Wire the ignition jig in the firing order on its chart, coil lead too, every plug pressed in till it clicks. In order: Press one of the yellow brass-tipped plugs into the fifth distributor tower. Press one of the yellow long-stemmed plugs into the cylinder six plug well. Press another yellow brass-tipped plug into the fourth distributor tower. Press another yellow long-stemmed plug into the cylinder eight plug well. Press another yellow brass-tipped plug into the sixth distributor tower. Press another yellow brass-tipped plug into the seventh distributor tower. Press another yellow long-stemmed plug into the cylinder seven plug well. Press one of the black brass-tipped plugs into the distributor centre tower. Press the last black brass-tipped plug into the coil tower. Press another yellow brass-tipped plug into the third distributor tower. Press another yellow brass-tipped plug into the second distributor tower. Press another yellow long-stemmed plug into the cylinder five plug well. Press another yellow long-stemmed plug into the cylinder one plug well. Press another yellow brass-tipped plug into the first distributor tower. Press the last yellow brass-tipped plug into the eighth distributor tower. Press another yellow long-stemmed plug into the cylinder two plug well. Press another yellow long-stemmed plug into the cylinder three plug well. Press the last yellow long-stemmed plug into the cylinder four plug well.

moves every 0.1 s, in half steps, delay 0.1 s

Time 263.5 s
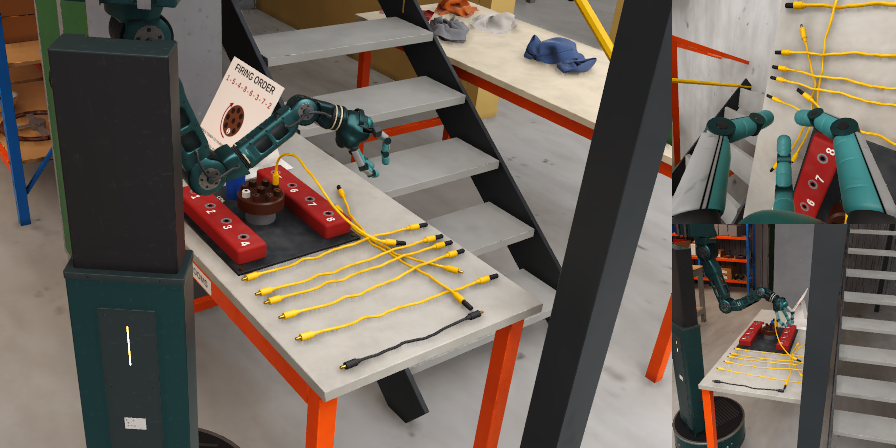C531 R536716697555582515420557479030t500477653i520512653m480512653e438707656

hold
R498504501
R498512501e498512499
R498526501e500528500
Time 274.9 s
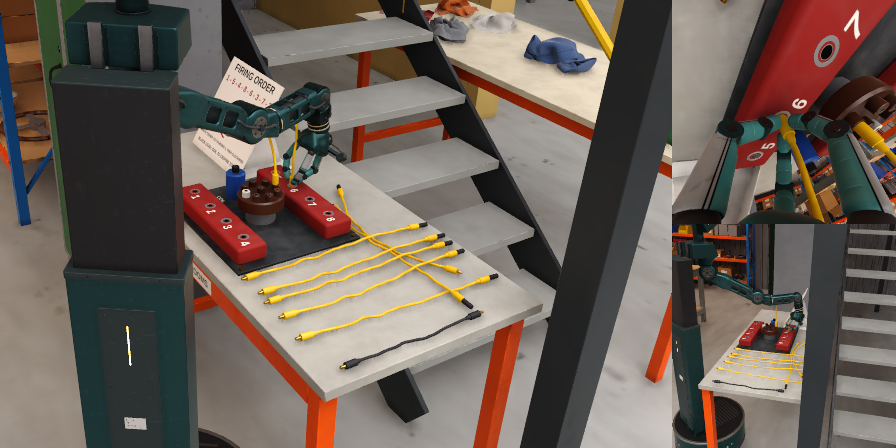C531 R484757751458588479428453449013t500488651i513508651m485509652e456696702

R499498498t500497500i501501500m499501500
R507488502t500493500i504502500m497502499
R515476509t500492502i504502501m497502500
R522466515
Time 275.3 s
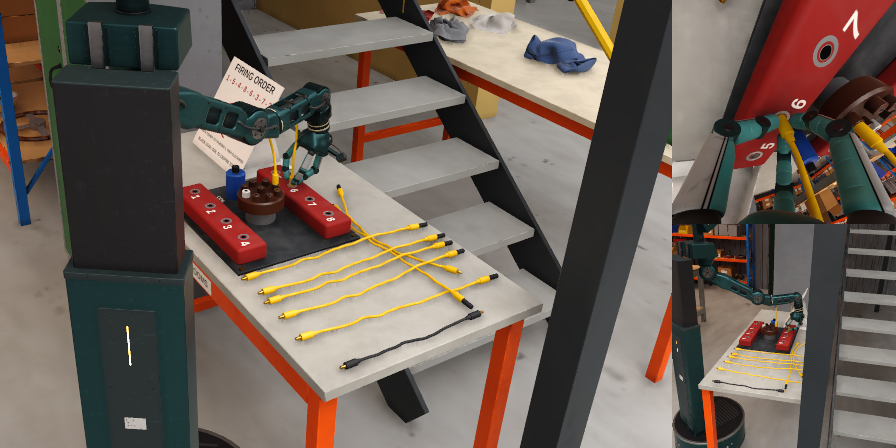C531 R485756751458588479428453449019t500484651i515509651m483510652e457696702

R527464516t500496501i503502501m498501500
R530466511503502495500
R533472502504504493500i502501500
R551480480503510489500
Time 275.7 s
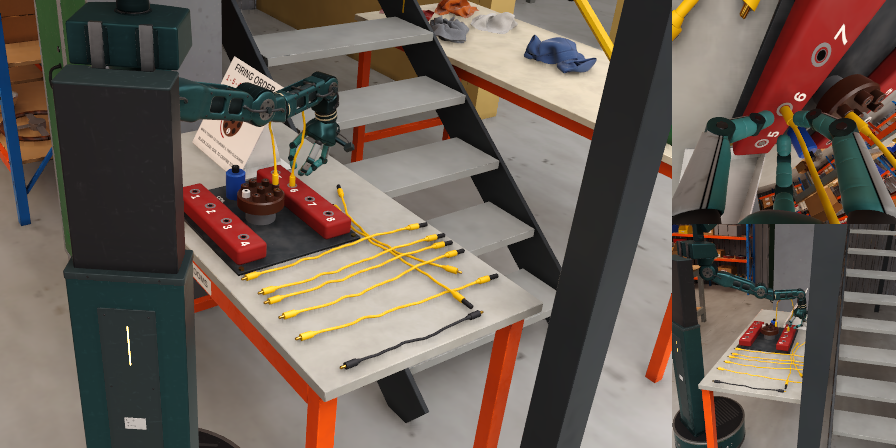C531 R490749754459589479427454449028t500477652i519511652m481511652e460685705

R570486461499516488500
R568500445495518489500
R555512440494518491500
R534518448494514493500
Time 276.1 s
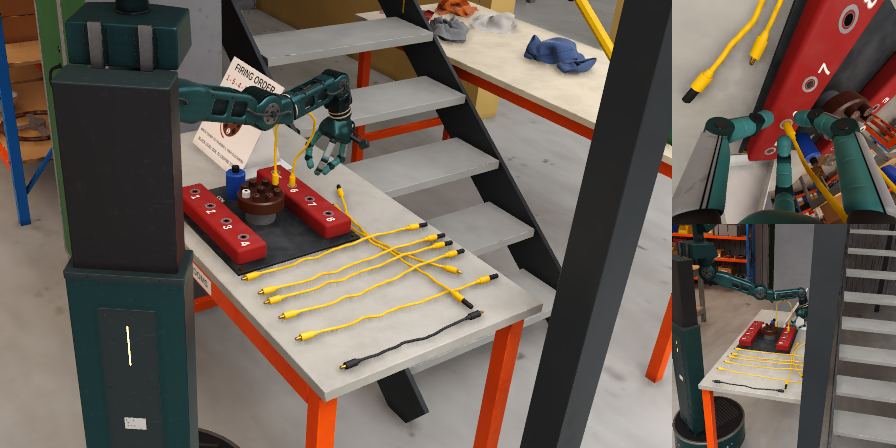C531 R502746748464592483419460456029t500477652i520511652m480511652e465687701

R519514462497510495500
R507506480
hold
hold
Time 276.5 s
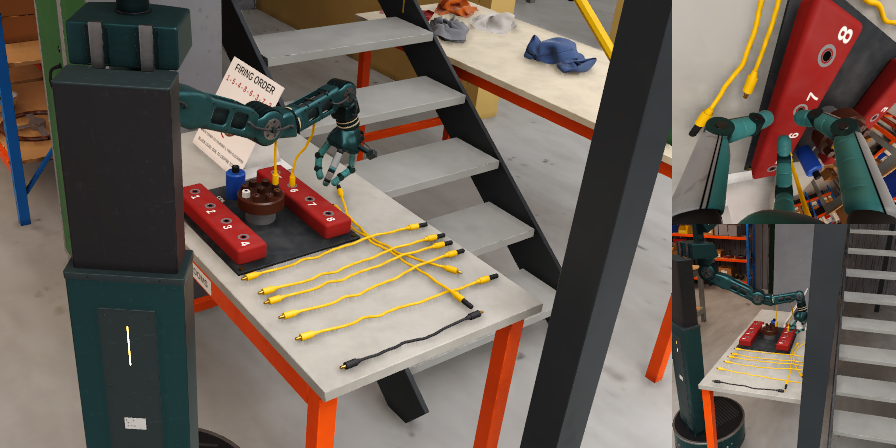C531 R507749739466593484415462464029t500477652i520511652m480511652e466694696

hold
hold
R498492501e500490500
R498480501e500478500
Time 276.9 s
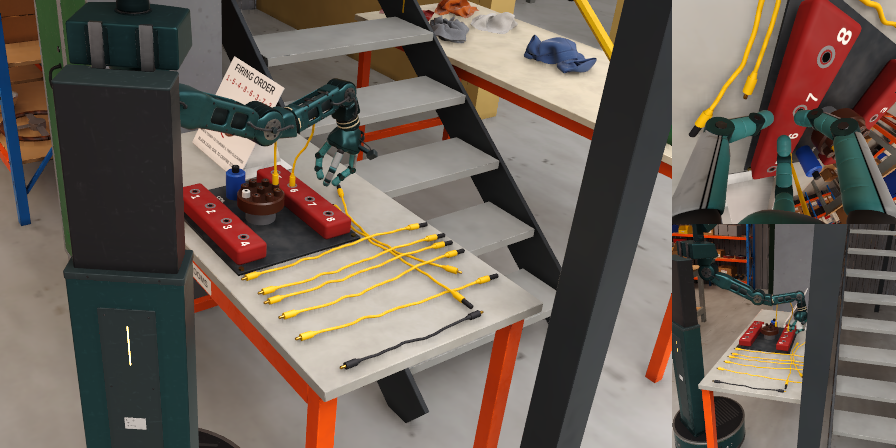C531 R507749739466593483415462464029t500477652i520511652m480511652e466693696

R500464500e500462500
R499452498e502454499
R500442500e502450499
R500444500e500452500
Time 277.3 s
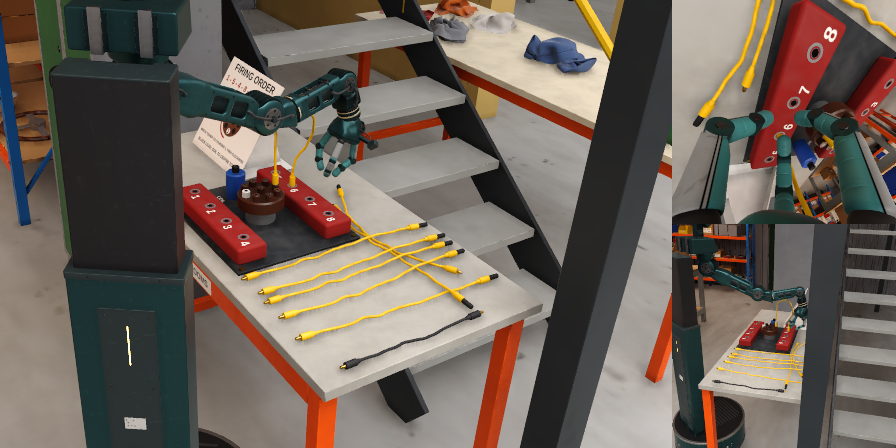C531 R507740739466593483415462464029t500477652i520511652m480511652e466687696

R500448500e501452502
R500452500e500454500
R500456500e500454500
R500456500e500454500
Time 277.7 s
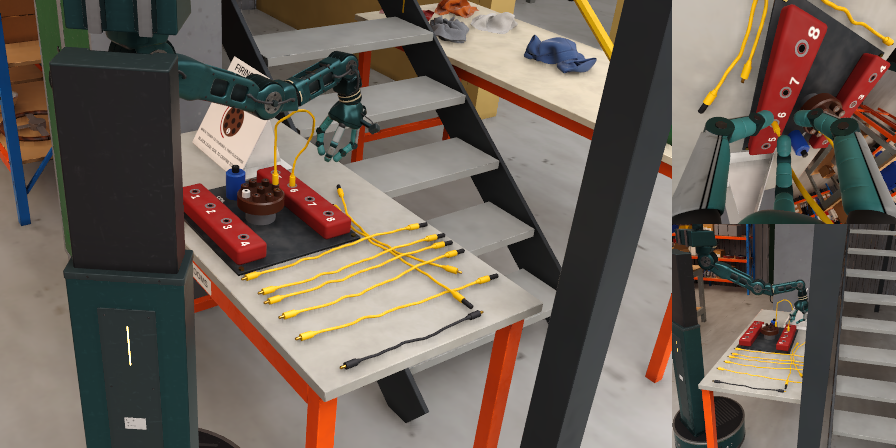C531 R507730739466593483415462464029t500477652i520511652m480511652e466677696

R500454500e500454500
R500456500e500456500
R500464500e500458500
R500480500e500466500
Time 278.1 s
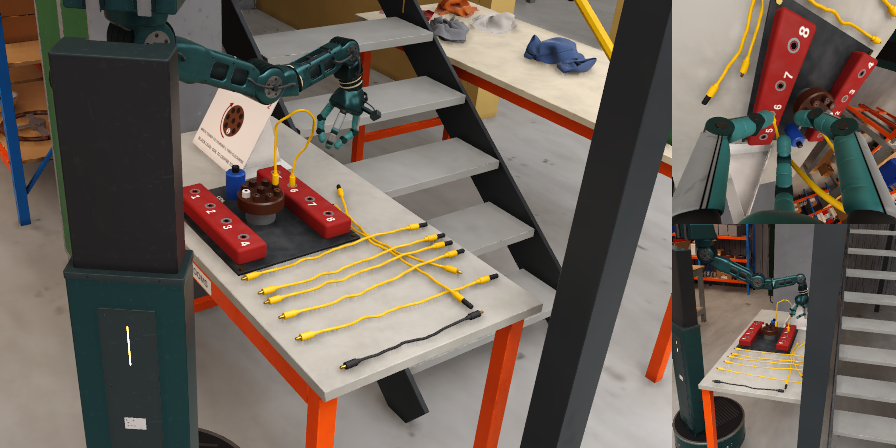C531 R507721739466593483415462464029t500477652i520511652m480511652e466667696

hold
R498500499
hold
hold
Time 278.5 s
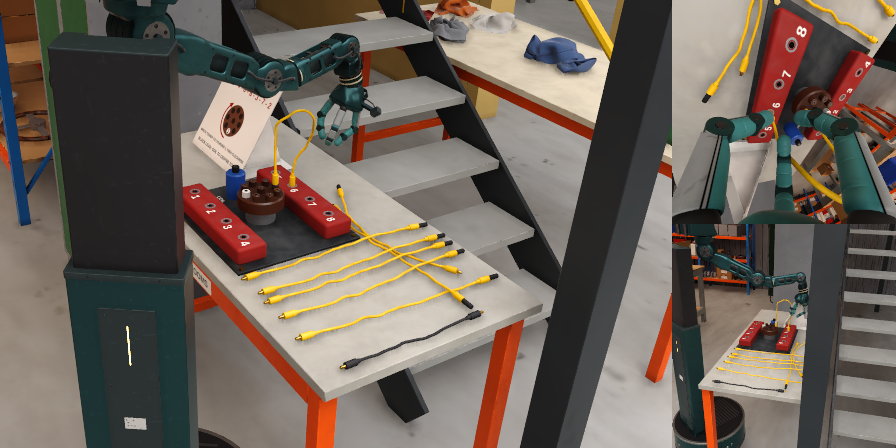C531 R507719739466593483415462464029t500477652i520511652m480511652e466663696

R500498500
R497504490498502501500
R494514470494508502500
R488526445492512502500
R482536424490518503500
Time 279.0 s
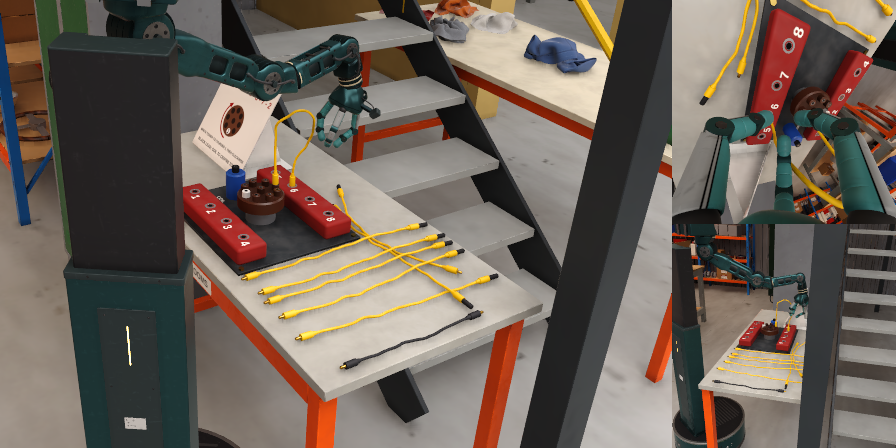C531 R507720737465592482414461466029t500477652i520511652m480511652e465666694

R474542410488520503500
R470542402486522502500
R468540403486520502500
R468540403488520501500
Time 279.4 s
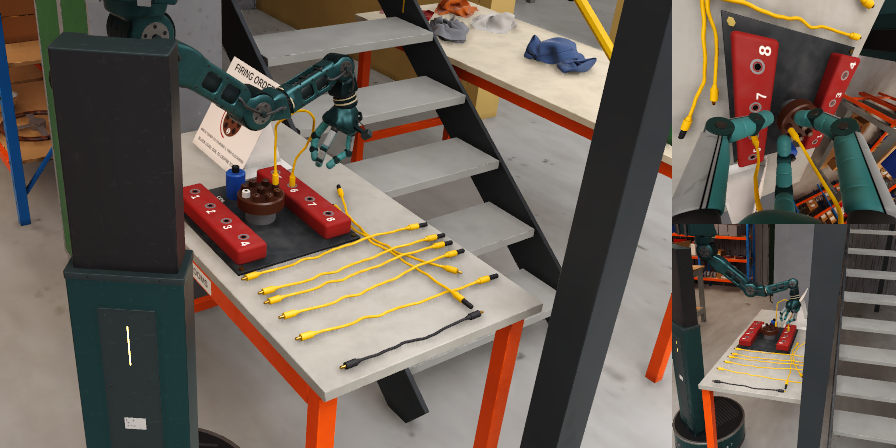C531 R502728719462590481411458481029t500477652i520511652m480511652e460681684

R466538403488520501500
R466536401488520501500
R464534404488520501500
R463534404488520501500
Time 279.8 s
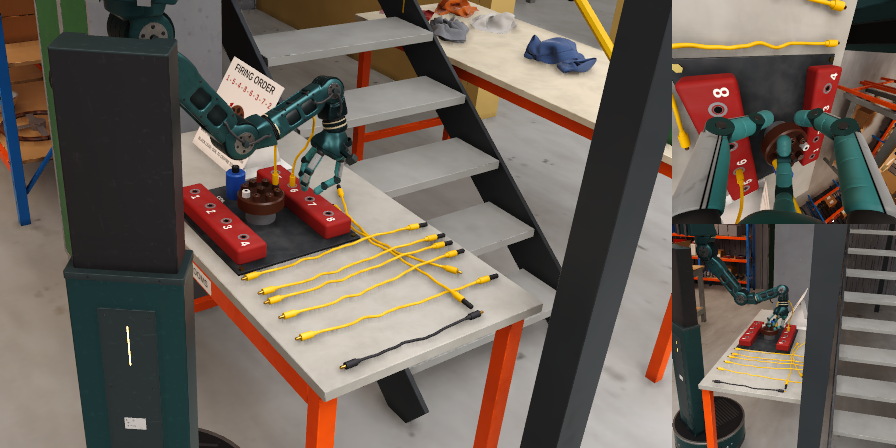C531 R495736699459589480410457498029t500477652i520511652m480511652e452694672

R462534402487520499500
R461532405489520499500
R459532405489520499500
R457532406487522499500
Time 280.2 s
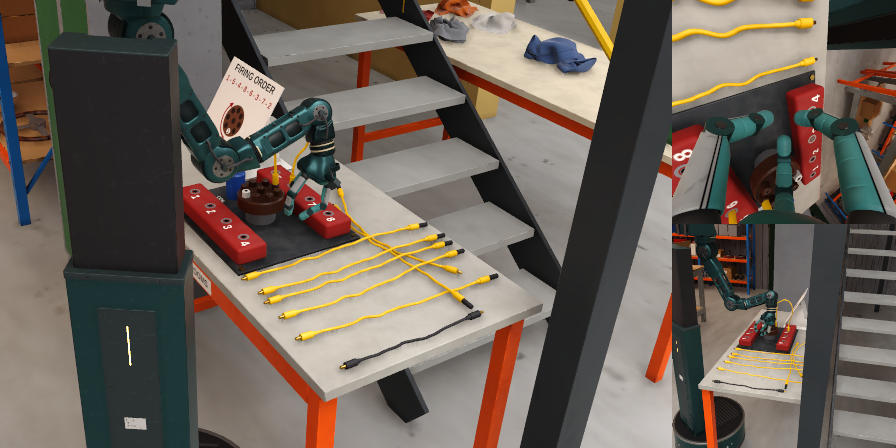C531 R488743679456588479410458514029t500477652i520511652m480511652e443703660

R458532412487522499500
R461532423489520499500
R468530442491516498500
R476524463494512500500
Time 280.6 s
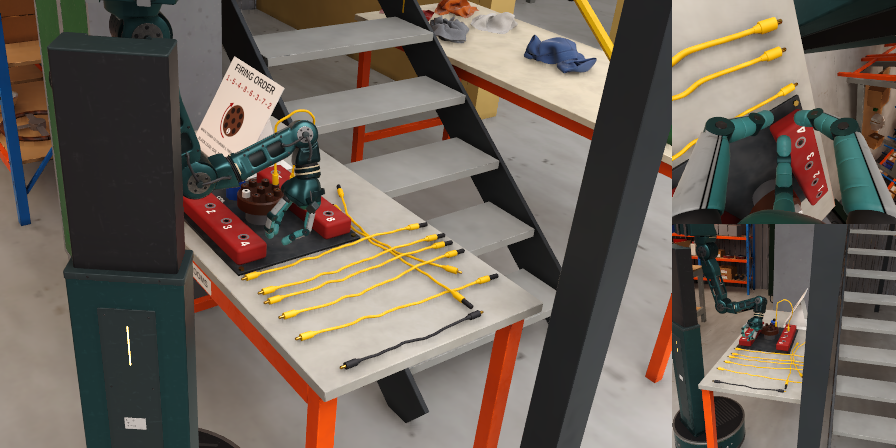C531 R479750661454586480413461531029t500477652i520511652m480511652e432708651

R484518479496508499500
R491512490
hold
R498502501500500500500
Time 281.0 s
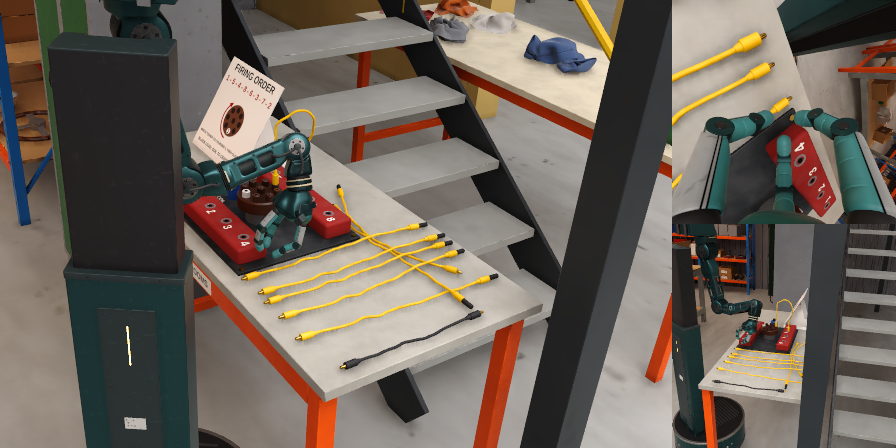C531 R475754655453586480415463538029t500477652i520511652m480511652e427709648

hold
hold
hold
R495510497
R490522494501502502500
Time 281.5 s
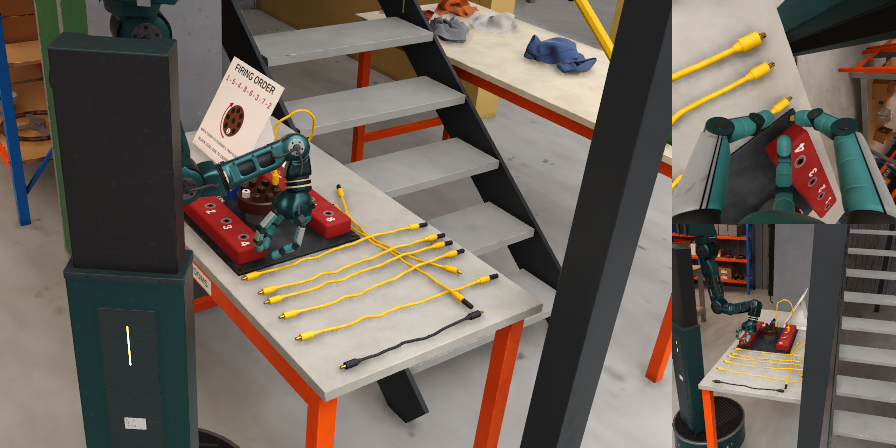C531 R475754656453586480415463538029t500477652i520511652m480511652e427709648

R483536490501502504500
R479542489501502504500
R479542489501502504500
R481538491
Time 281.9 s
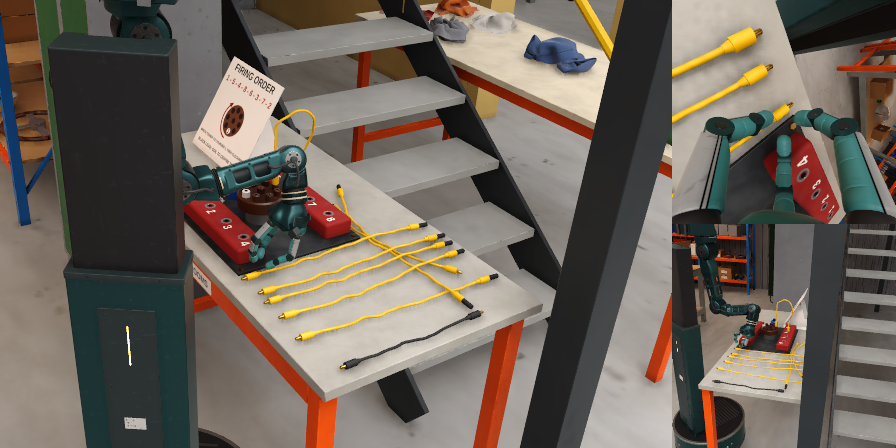C531 R471761654451585481417460539029t500477652i520511652m480511652e424710646

R484532494501502502500
R487526497
R491522498
R494518500
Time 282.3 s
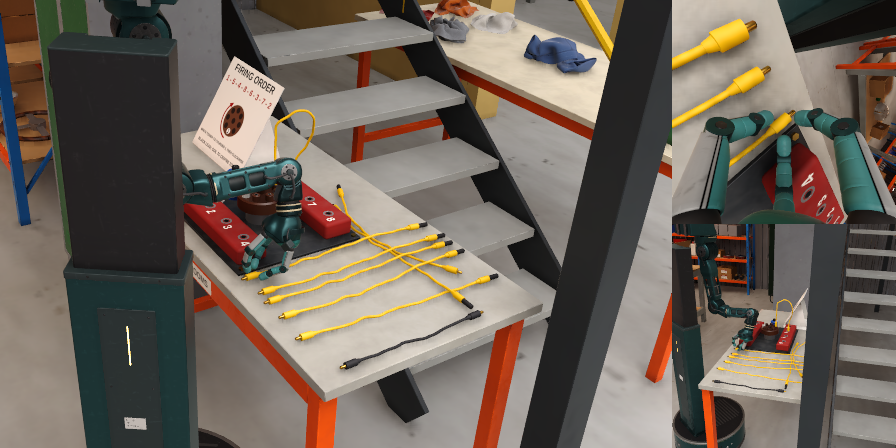C531 R468768653449584482418459540029t500477652i520511652m480511652e422710645

R496514499
R496508499
R496506499
Rt500497502
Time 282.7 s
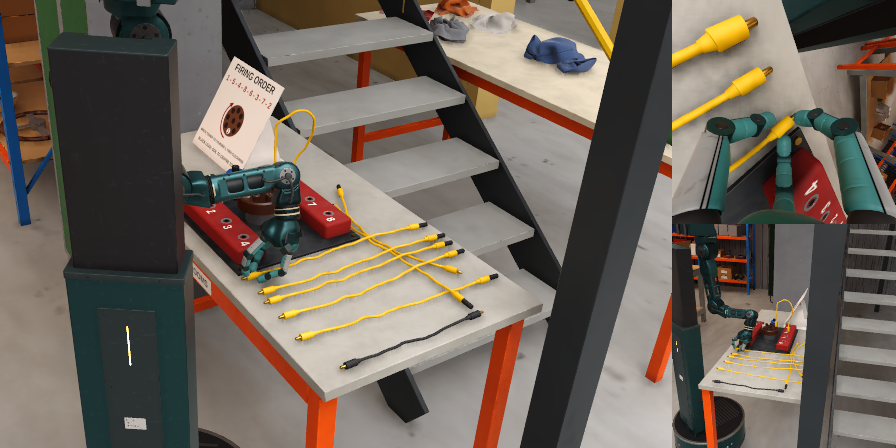C531 R468770652450585482418460540027t500480651i520511652m480511652e421710645

Rt500496502
Rt500501502i496498500m499500500
hold
Rt500502501i496498500
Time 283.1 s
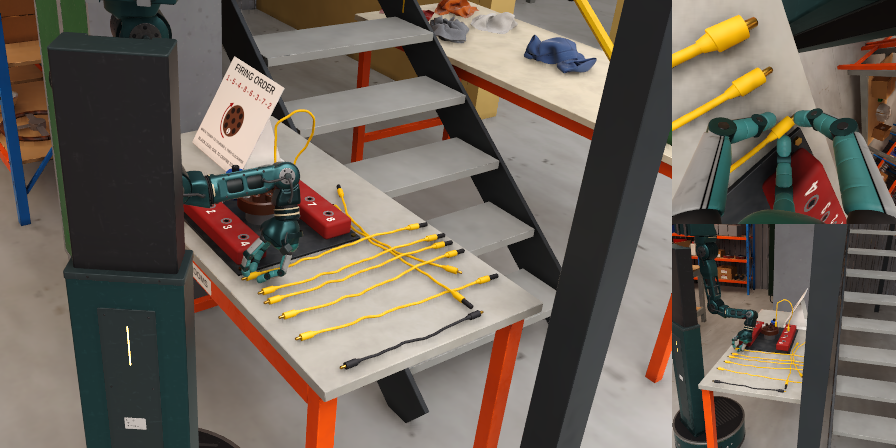C531 R468770652450585482417460540025t500482651i518511652m480512652e421710645

R498504501t500502501i496498500
Rt500499500i498499499m502499499
Rt500504498i492495495m509495496
Rt500509495i485492491m517490492
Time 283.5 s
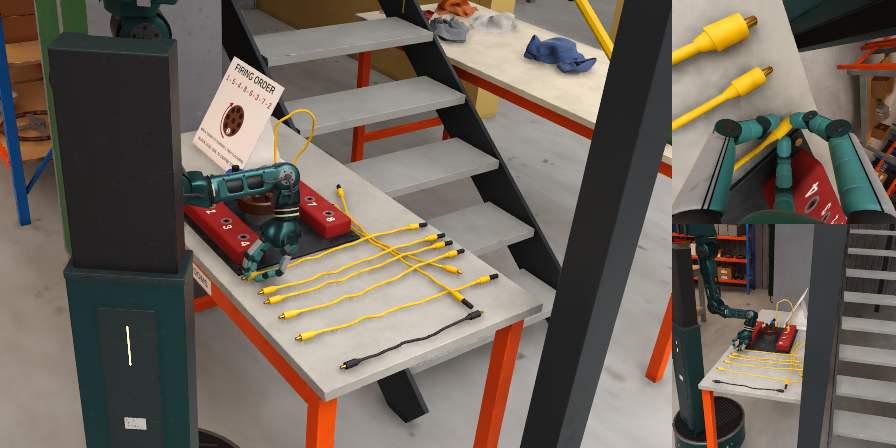C531 R467770652450585482418459540020t500485651i514508652m480512652e421710645

Rt500513494i483490489m519489490
Ri484491490
Ri483490490
R495498495498500499500
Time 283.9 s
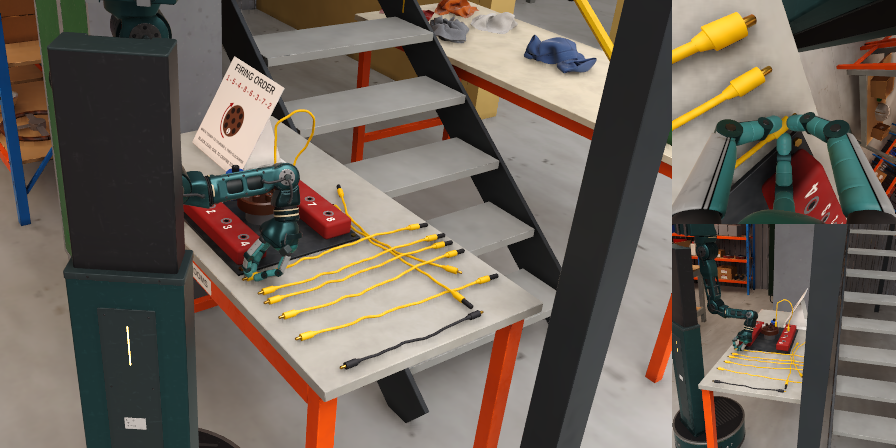C531 R467770652449584482418459540011t500488650i511506650m486508650e421710645

R484496488494500500500
R469494475489500499500m515491492
R454496465487500499500i487493490m516491491
R446498460487500497500
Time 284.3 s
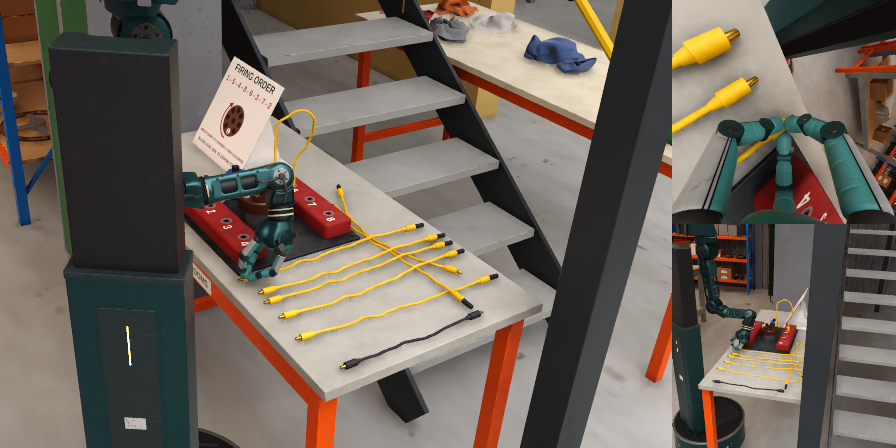C531 R463769649450584478417462542006t500490649i508504649m486508650e418711644

R444502459487500497500
R444504461487500499500
R446508460489502499500
R447510462490502501500
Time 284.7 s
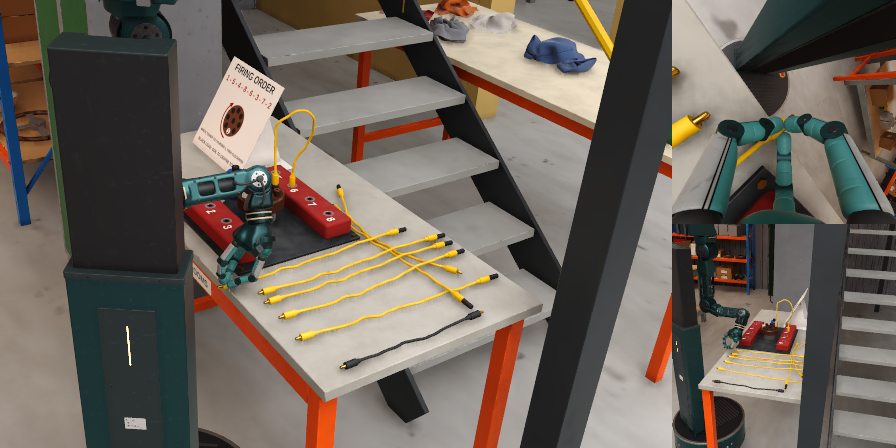C531 R452770640452583471417467545006t500490649i508504649m486508650e406711639

R452512467492500500500
R462510475494500500500t500507496i494496496m513492493
R472508480496500499500t500500499i503502501m506497497
R485508490495500503500t500492502i513508506m497502501
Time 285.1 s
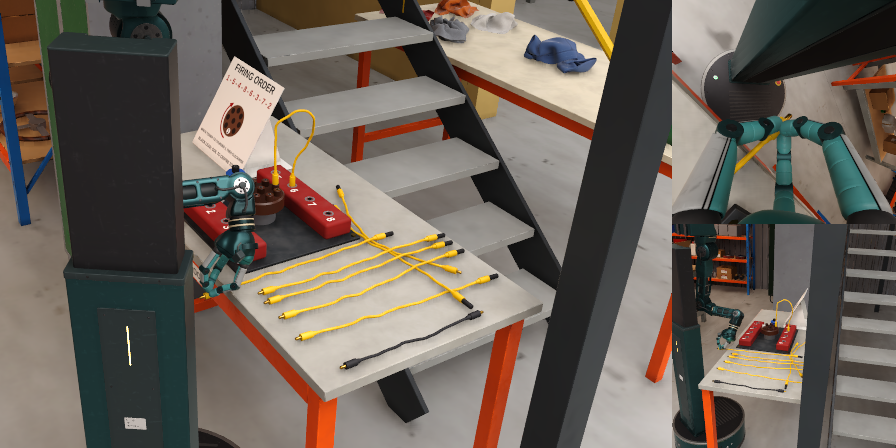C531 R443772634452581467417470547003t500489649i503502645m487507650e397709635

R499508498492500508500t500489503i516509507m493504503
R508510506491500513500
R510512508491500513500
R508510506492500510500i503502501
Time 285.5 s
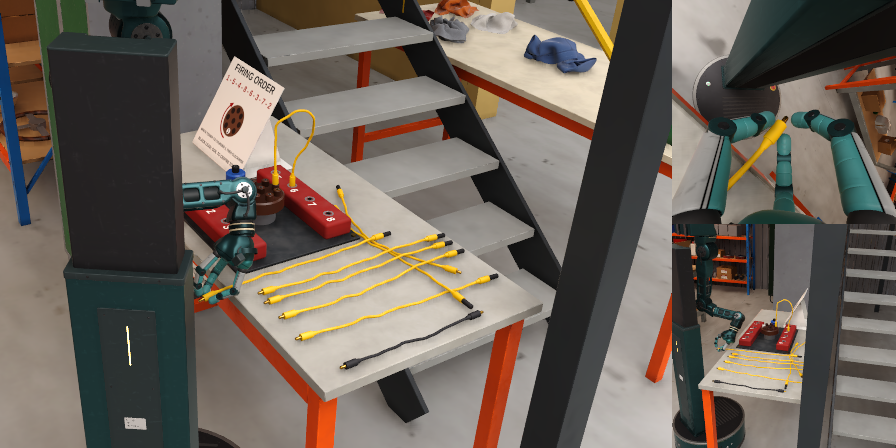C531 R442774634447576463419468549025t500478652i517510652m482511652e399710635

R505504503
hold
hold
hold
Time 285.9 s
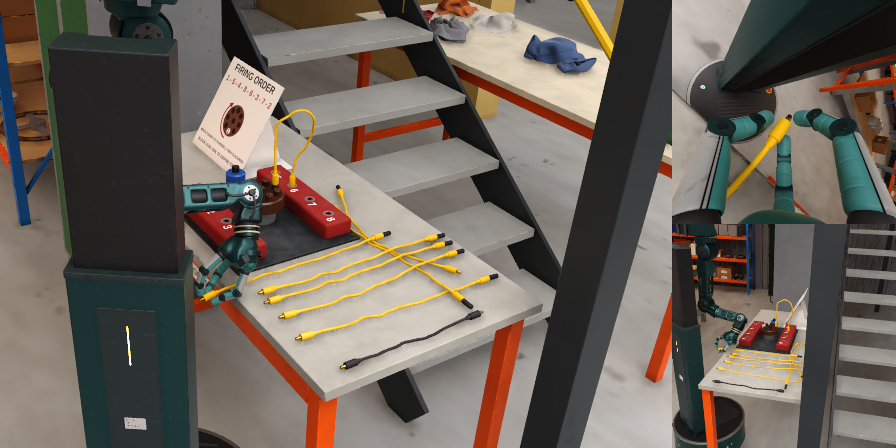C531 R443774634445574461420466550028t500478652i519511653m481511653e403710637

hold
R503502503502500499500
R508504506503500497500
R508504508505500495500
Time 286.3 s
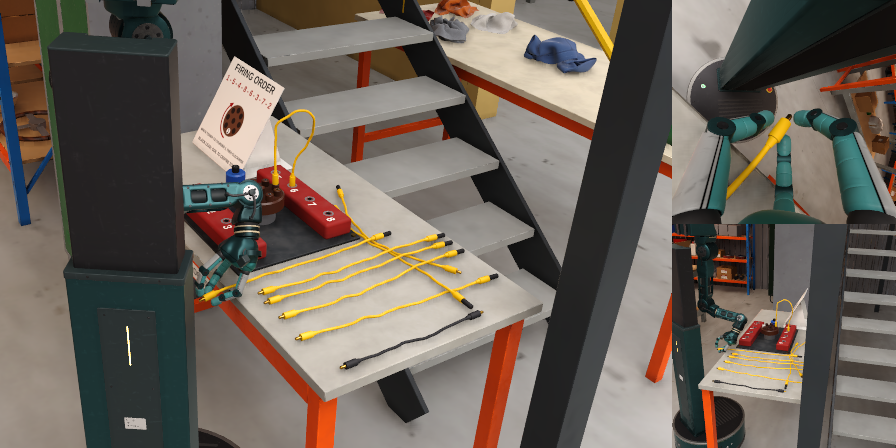C531 R444775634445574461420466549028t500478652i519511653m481511653e403710637

R508504506505500495500
hold
R502500501
hold
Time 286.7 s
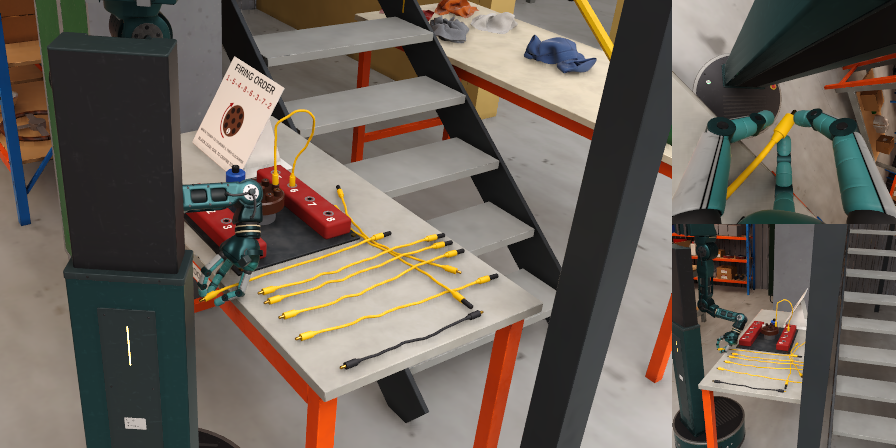C531 R445775635447577463419467548028t500478652i519511653m481511653e403710637

Rt500505500i495497500m505497500
hold
Rt500505500m505497500
Rt500505500i495497500m505497500
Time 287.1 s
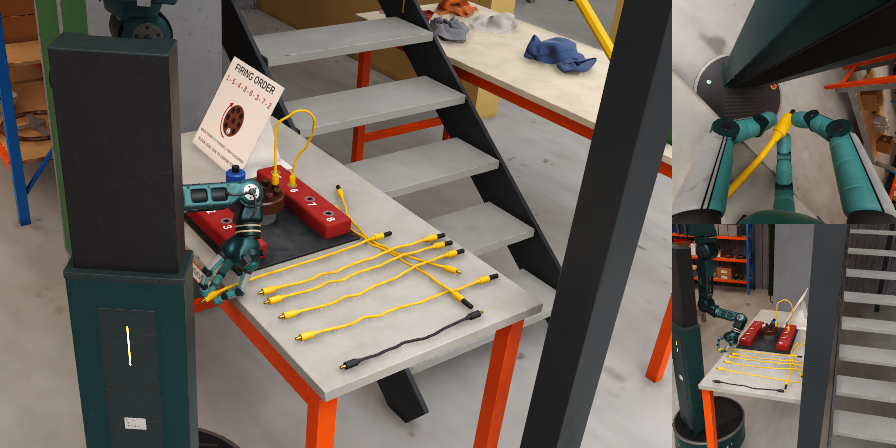C531 R445775636447577463419467548019t500482652i515509653m484509653e403710637

Rt500504499i495497498m505497498
Rt500509495i487493492m513493492
Rt500515491i481489487m520489486
Ri483490489m518490488
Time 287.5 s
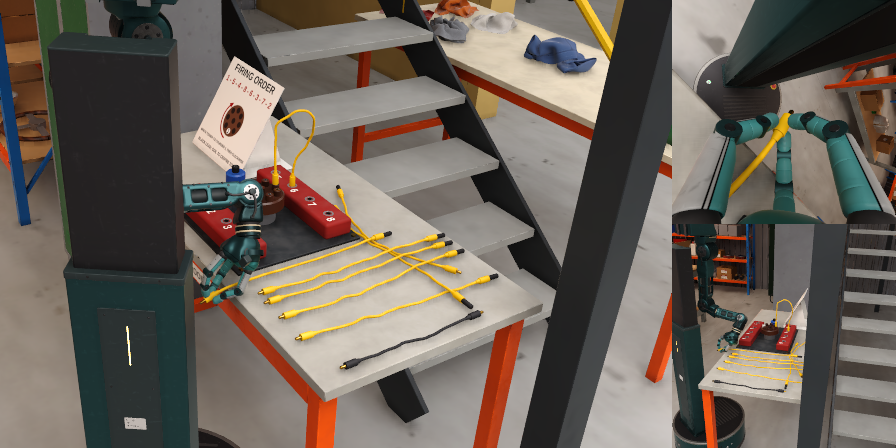C531 R445775636447577463419467548012t500484652i512507651m488507652e403710637

Rt500515492m518489489
Rt500515492i484490489m518489488
Rm518489488
Rm518489488
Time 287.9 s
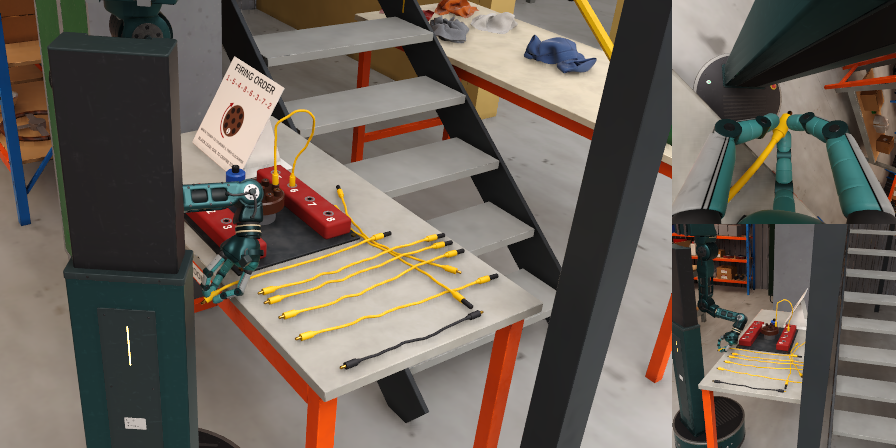C531 R445775636447577463419467548011t500485652i511506651m488507651e403710637

hold
hold
hold
hold
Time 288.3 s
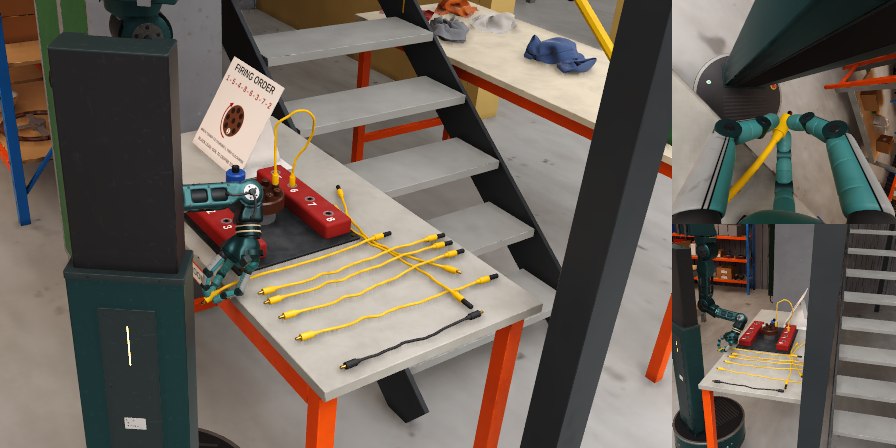C531 R445775636447577463419467548011t500485652i511506651m488507651e403710637

Rt500516492i484490490m518488488
Ri484490490m518488488
Ri484490490m518488488
Rm518488488
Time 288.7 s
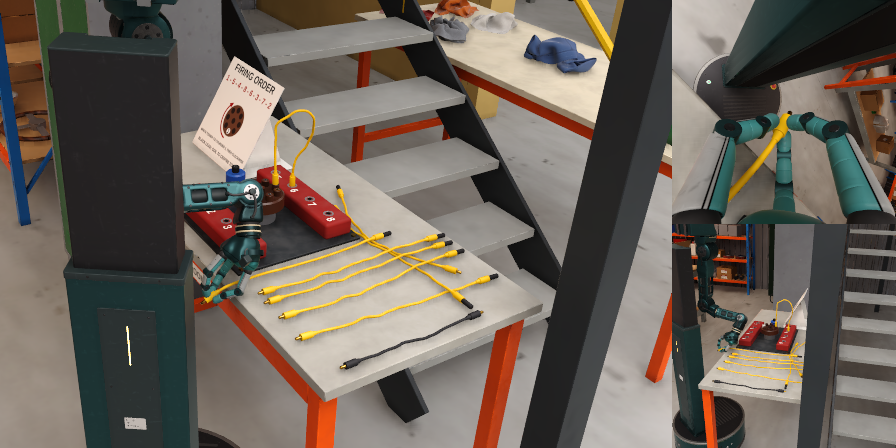C531 R445775636447577463419467548011t500485652i511506651m488507651e403710637

Rt500517491i483489489m518487487
R499488502503502495500t500524485i475484480m527482478
R499472504505506488500t500525484i474484479m528482477
R499452511509508481500i474484479m528481477
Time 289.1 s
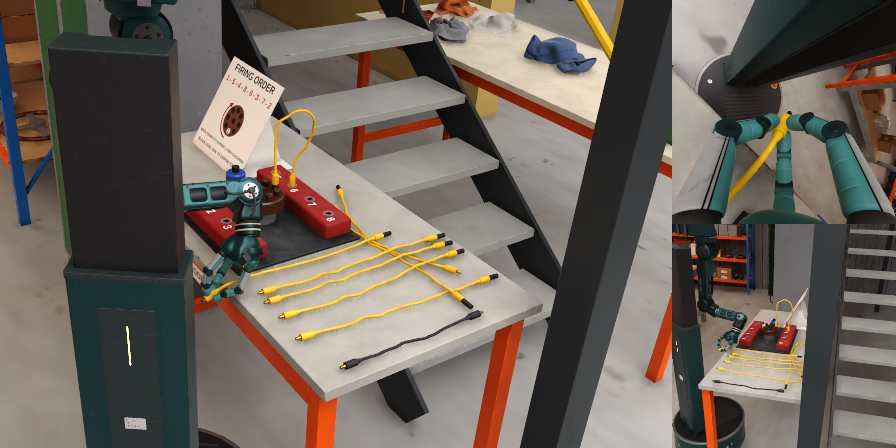C531 R445774636449578465419469549010t500485651i510506651m488507651e403710637

R501434520512512476500i474484479m528481477
R502424531518514473500i474484479m528481477
R506422540520514472500i474484479m528481477
R511422549522512474500i474484479m528481477
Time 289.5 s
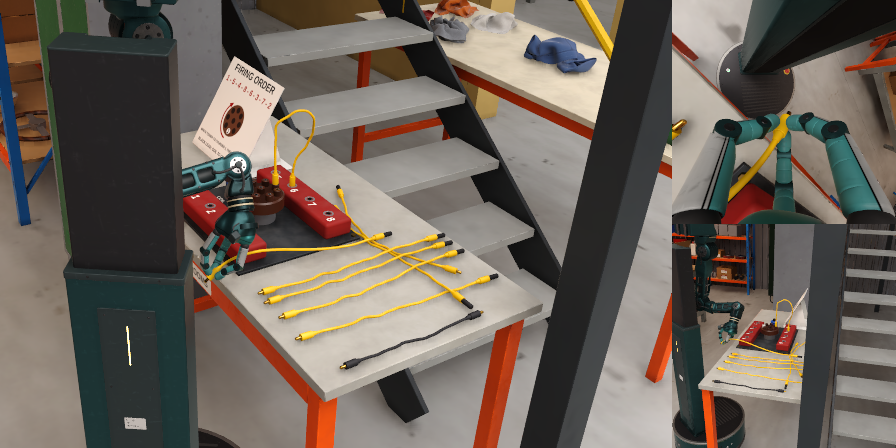C531 R446760641461589477418478553010t500485651i510506651m488507651e396709633

R517424556524510473500i474484479m528481477
R523430562524506473500i474484479m528481477
R528436567524502473500i474484479m528481477
R531444572522500474500i474484479m528481477
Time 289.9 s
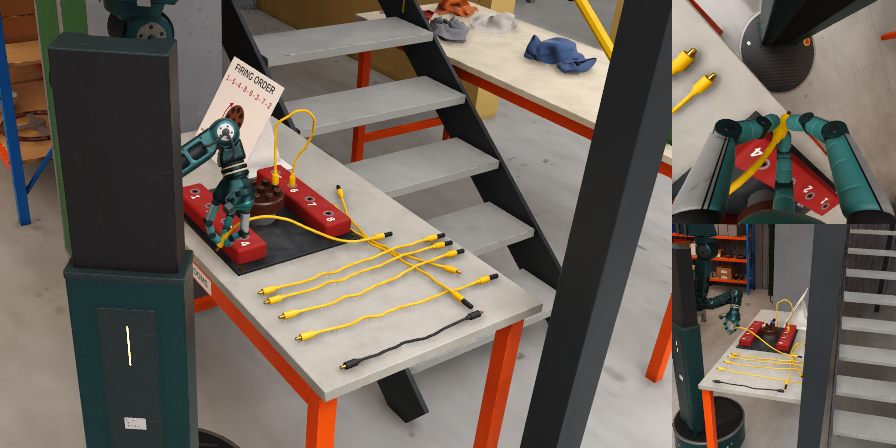C531 R450745653479598494418486555010t500485651i510506651m488507651e396709630

R532452576520500474500i474484479m528481477
R534458582519498477500i474484479m527480477
R531466587519498478500i474484479m527480477
R526474590517500479500i474483479m527480477
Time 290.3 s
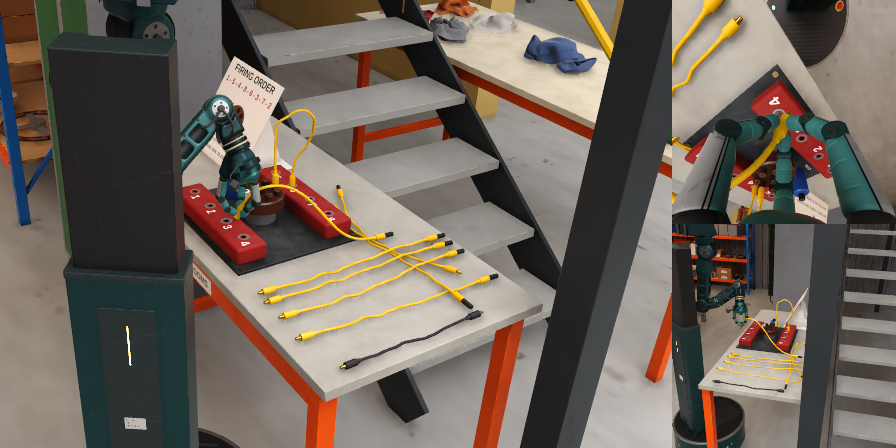C531 R457736670497600508415493552010t500485651i510506651m488507651e403710633

R520482594516500481500i474483479m527480477
R517488595514502482500i474483479m527480477
R513492596512504484500i474483479m527480477
R507496597510504485500i475483479m527480477
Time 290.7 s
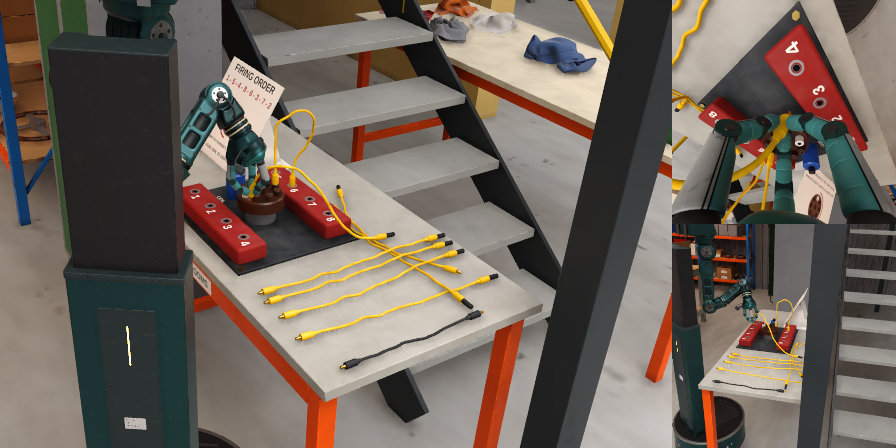C531 R462732690511598518415500553010t500485651i510506651m488507651e411711639

R506498600509504485500i475483479m527480477
R501500599509506485500i475483479m527480477
R499500598509508485500t499525484i475483479m527480477
R497504598508508481500t499525484i475483479m527480477
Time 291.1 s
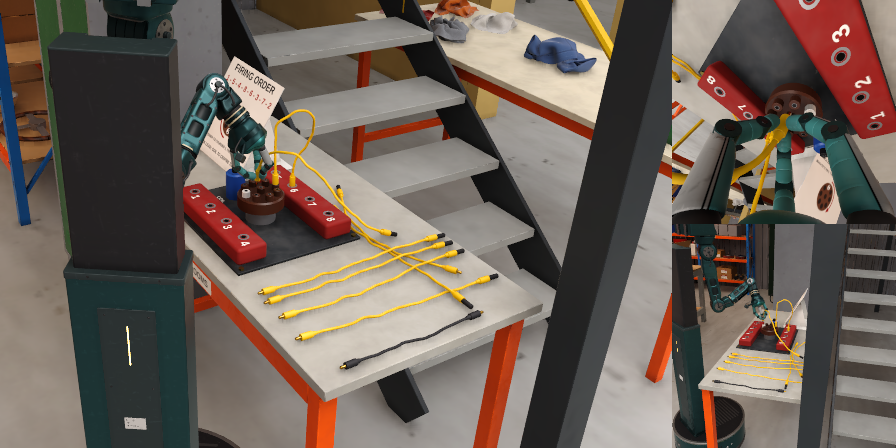C531 R463732710522595523418505556010t500485651i510506651m488507651e416710651

R497506598507506480500t499525484i475483479m527479477
R500514587507506478500t499525484i475483479m527479477
R504520569507506478500t499525484i475484480m527479477
R505522544506506482500t499525484i475484480m527479477
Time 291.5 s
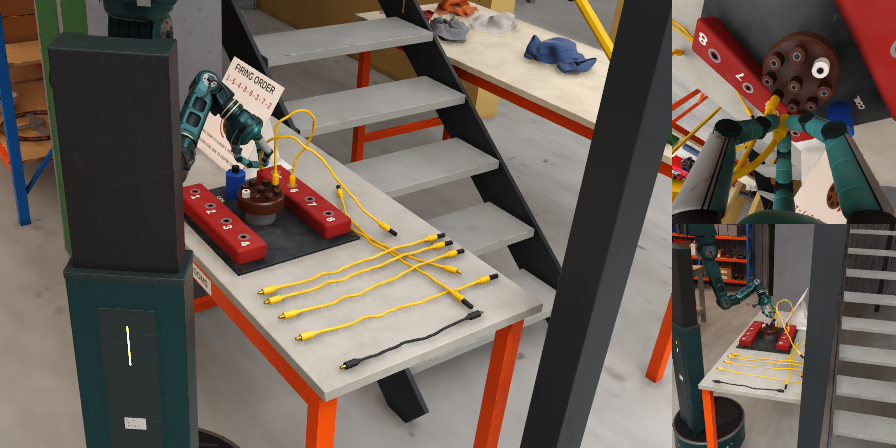C531 R463734729537589526422515561010t500485651i510506651m488507651e416708663

R504520524505504486500t499525484i475484480m527479477
R504514507502502491500t499525484i475484480m527479477
R502508501t499526484i475484480m527479477
R502504499499500498500i475484480m527479477
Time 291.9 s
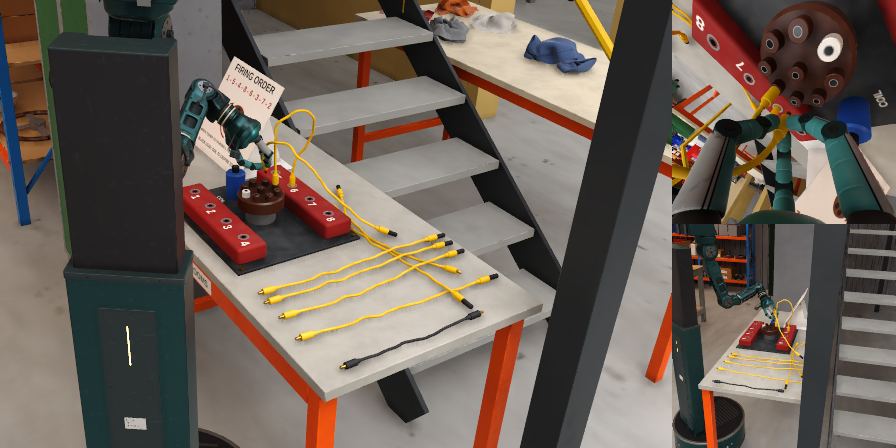C531 R464737734545585526425520563010t500485651i510506651m488507651e415707666

Rt499526483i475484480m527479477
Rt499526483i476484480m527479477
Rt499526483i476484480m526479477
Ri476484480m526479477
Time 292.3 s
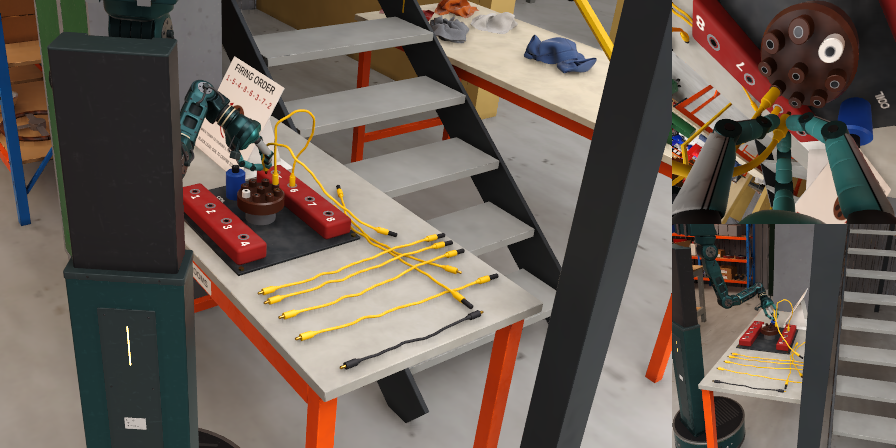C531 R464738734546585526425521563010t500485651i510506651m488507651e415707666

Ri476484480m526479477
Ri476484480m526479477
Rt499525484i476484481m526479477
Rt499525484i476484481m526479477
